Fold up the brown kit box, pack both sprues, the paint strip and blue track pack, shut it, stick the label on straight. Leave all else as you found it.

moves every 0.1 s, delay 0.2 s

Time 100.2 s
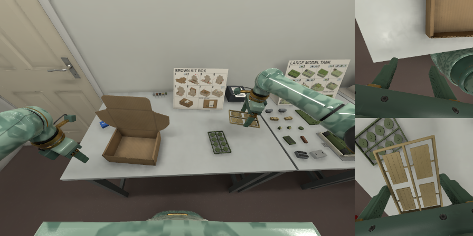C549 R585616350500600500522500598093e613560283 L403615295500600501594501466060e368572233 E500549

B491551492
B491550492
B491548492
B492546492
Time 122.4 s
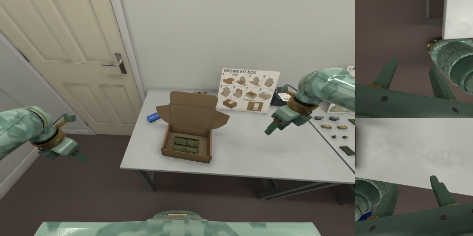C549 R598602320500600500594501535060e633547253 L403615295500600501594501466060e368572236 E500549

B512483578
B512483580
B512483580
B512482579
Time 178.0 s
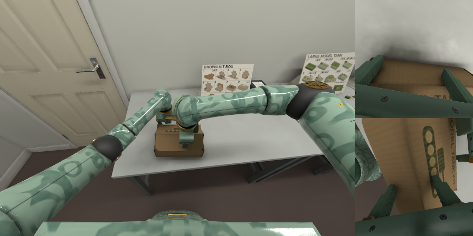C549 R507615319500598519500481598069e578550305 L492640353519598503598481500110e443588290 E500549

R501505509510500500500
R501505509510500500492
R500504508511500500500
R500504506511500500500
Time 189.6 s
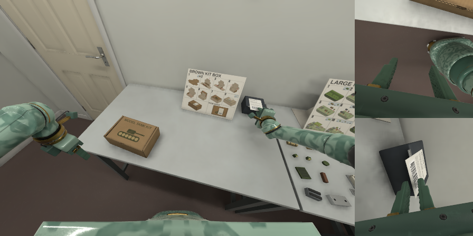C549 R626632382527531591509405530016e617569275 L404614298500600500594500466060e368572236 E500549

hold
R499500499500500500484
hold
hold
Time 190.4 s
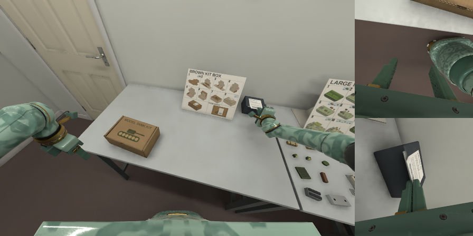C549 R626630383527529592508404527000e616569276 L404614298500600500594500466060e368572236 E500549

R499500499e503492502
R499495498
R499489498
R499483496
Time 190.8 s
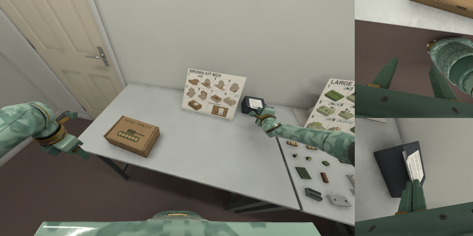C549 R626630383527530591509405529000e616568276 L404614298500600500594500466060e368572236 E500549

R499477495
R499469494
R498465493
R498476495
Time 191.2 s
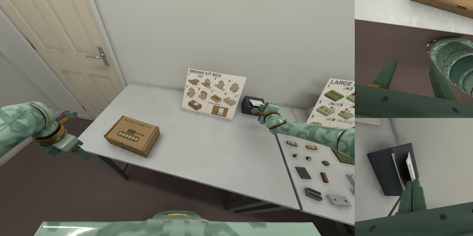C549 R626621381527531591509405530000e620563274 L404614298500600500594500466060e368572236 E500549

R499491498
hold
hold
R486482495
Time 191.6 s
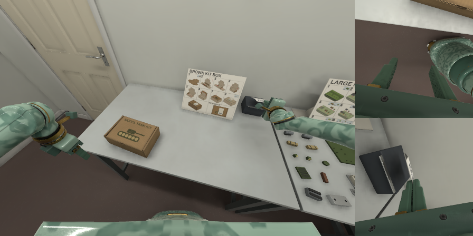C549 R625613380527531591509405530000e625557270 L404614298500600500594500466060e368572236 E500549

R472464489500499500500e510479490
R465454487500498500500
R464453487
R463452487500499500500
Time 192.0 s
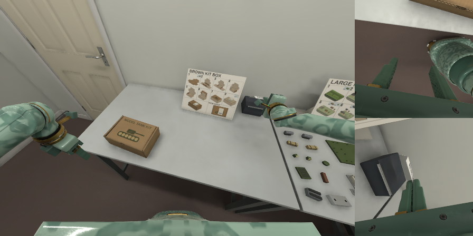C549 R617603377526531591508405530000e627553268 L404614298500600500594500466060e368572236 E500549

R461453487500498500500
R456463485
R451475483501498500500e495494510
R446487481501498500500e491497517
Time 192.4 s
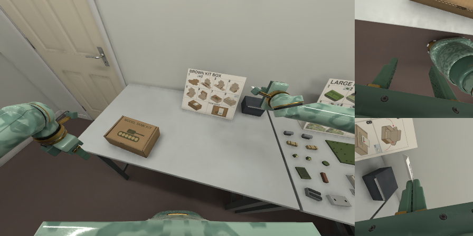C549 R603586371524531592508405530000e630546265 L404614298500600500594500466060e368572236 E500549

R443495479500498500500e486503523
R440499478500498500500e482507528
R440499478500498500500e476510532
R440499479500498500500e471513534
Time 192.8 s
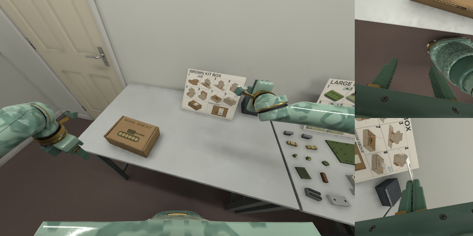C549 R577579362521531593507405530000e626545271 L404614298500600500594500466060e368572236 E500549

R439499478500498500500e464515536
R439500478500498500500e460519535
R440500478500498500500e455523532
R441500479501498500500e450526528
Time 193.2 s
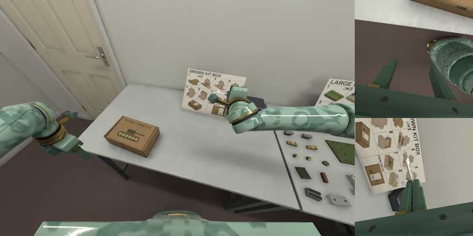C549 R551579352518531593506405531000e614550285 L404614298500600500594500466060e368572236 E500549

R441501479501498500500
R444507479500498500500
R448515480500498500500
R454528483501498500500e455530500
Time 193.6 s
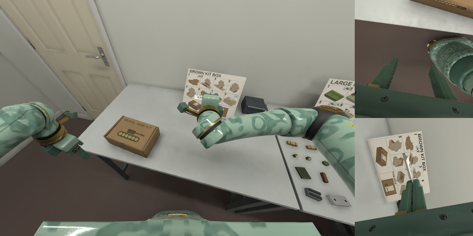C549 R525580343515531594505405531000e592562297 L404614298500600500594500466060e368572236 E500549

R458540484501498500500e460523498
R460545484500498500500e462521496
R462544485500498500500e463518494
R466540487500498500500
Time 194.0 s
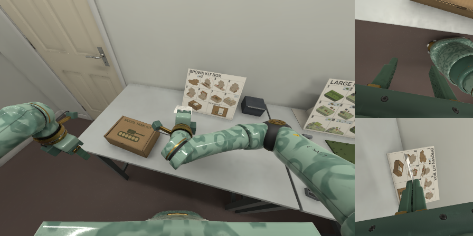C549 R505594335513531594504405531000e571576298 L404614298500600500594500466060e368572236 E500549

R472533489500498500500
R485518494
R496507498
R501501500
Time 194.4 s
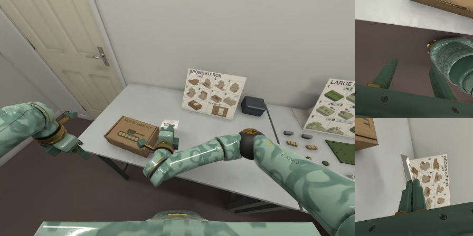C549 R491609330511530595503405530000e556584294 L404614298500600500594500466060e368572236 E500549

hold
hold
hold
B500501499
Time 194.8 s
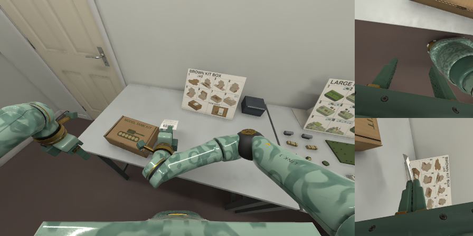C549 R491610330511531595503405530000e555584294 L404614298500600500594500466060e368572236 E500549

B500505497
B499512495
B499518492
B499524489
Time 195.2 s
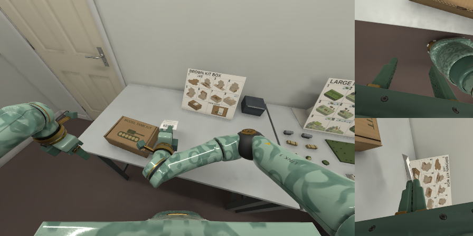C549 R491610330510531595504405531000e555584294 L404614298500600500594500466060e368572236 E500549

B499530486
B499535483
B499538481
B498542480
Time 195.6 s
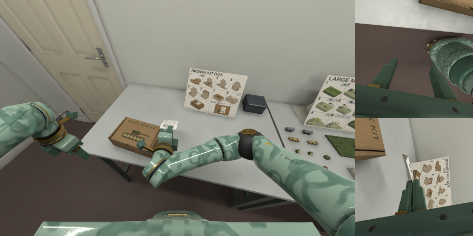C549 R491610330510531595503405531000e556584295 L404614298500600500594500466060e370572235 E500549

B498545479
B499547478
B499548477
B498548477
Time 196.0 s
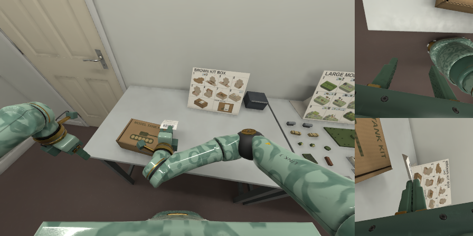C549 R491610330510531595503405530000e557584295 L404614298500600500594500466060e371572235 E500549

B498547478
B498545479
B498544480
B499540481
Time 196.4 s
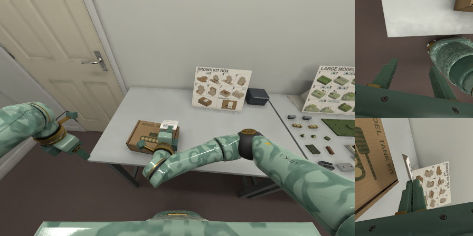C549 R491610330510531595503405530000e557584295 L404614298500600500594500466060e371572236 E500549

B499536483
B499531485
B499526487
B499521490
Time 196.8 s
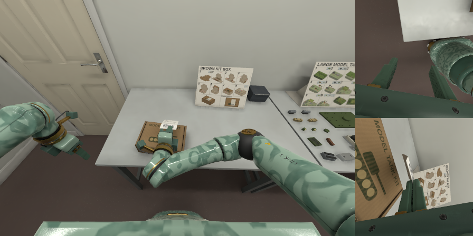C549 R491610330511531595503405531000e557584294 L404614298500600500594500466060e370572236 E500549

B499515493
B499509496
hold
hold
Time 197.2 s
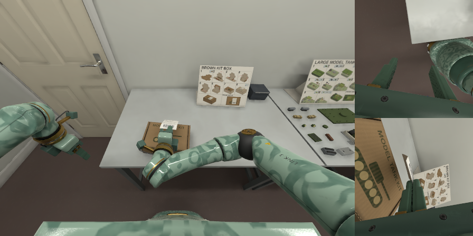C549 R491610330511531595503405531000e556584294 L404614298500600500594500466060e369572236 E500549

hold
hold
hold
hold
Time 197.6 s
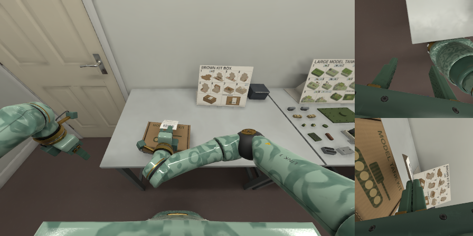C549 R491610330510531595503405531000e555584294 L404614298500600500594500466060e368572236 E500549

hold
hold
hold
hold
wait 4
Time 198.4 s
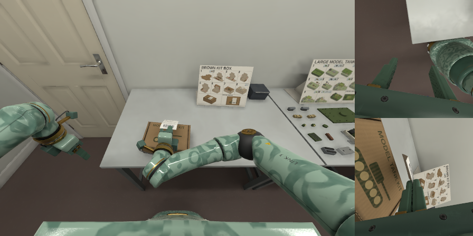C549 R491610330510531595503405531000e555584294 L404614298500600500594500466060e368572236 E500549

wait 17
L503500502500500500496
L519500512500499499500
L536499523500497498496
L546499529500496498500e522518547
L550499532500496497496e529520549
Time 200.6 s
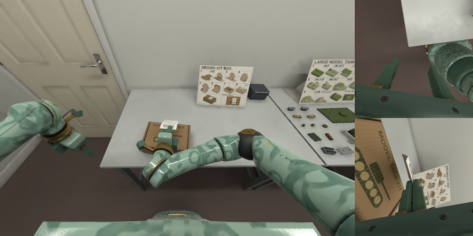C549 R491610330511531595503405530000e555584294 L410614301501600500595499467052e370573240 E500549

L552499533501496497500e533516548
L552499533501496497496e535512546
L553499533501496497500e539510543
L552499532500496497496e542508539
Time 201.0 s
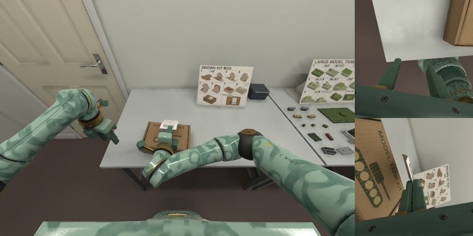C549 R491610330511531595503405531000e555584294 L431614315505600500596495473044e381580261 E500549

L552499532501496496500e545507535
L553499533501497496496e547506532
L552499533501496497500e550504528
L552499532501496497496e553502524
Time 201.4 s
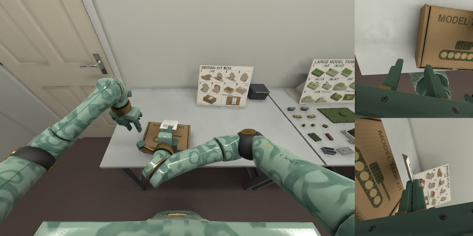C549 R491610330511531595503405531000e555584294 L450614328509600500597491479040e399583279 E500549

L552499531501496497500e554499520
L551499532501496497497e555495518
L550500531502496496500
L546502527502496497500
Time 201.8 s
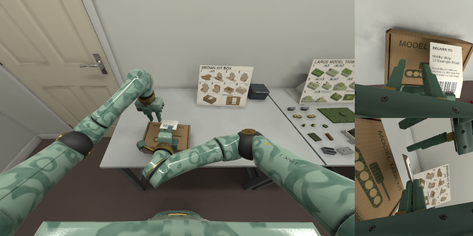C549 R491610330511531595503405531000e555584294 L476614345513599500598487485029e421583291 E500549

L533507515501497498500
L518511504
L507508499
L502503499
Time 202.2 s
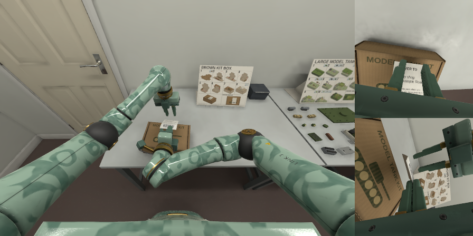C549 R491610330511531595503405531000e555584294 L491615354516599500598484489029e441578297 E500549

L500501500501500499500
hold
L500500499
hold
